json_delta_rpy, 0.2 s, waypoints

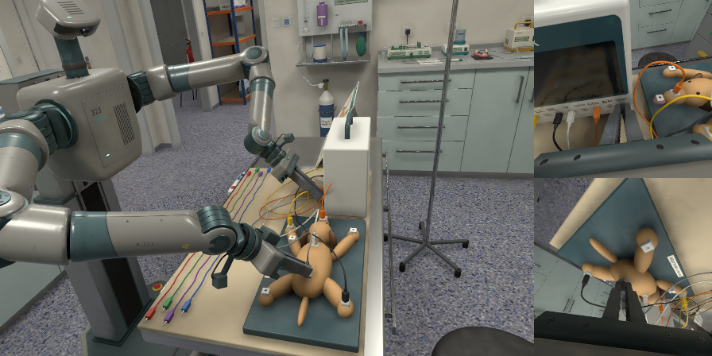R 753 -265 98, 49 50 -71, -71 70 0, 11. L 730 114 73, 71 1 -71, 1 -100 0, 11. Base. Camera 899 -871 641, -29 85 -44, 96 27 -10

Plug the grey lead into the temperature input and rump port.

{"right": {"position": {"x": 0.2, "y": -0.6, "z": 2.3}, "rotation": {"roll": -0.1, "pitch": -0.1, "yaw": 0.0}, "grip": 0.00}, "left": {"position": {"x": -1.4, "y": -1.1, "z": 0.9}, "rotation": {"roll": -0.1, "pitch": -0.1, "yaw": -0.1}, "grip": 0.00}, "base": {"forward": -0.1, "left": 0.0, "turn_left": 0.0}}
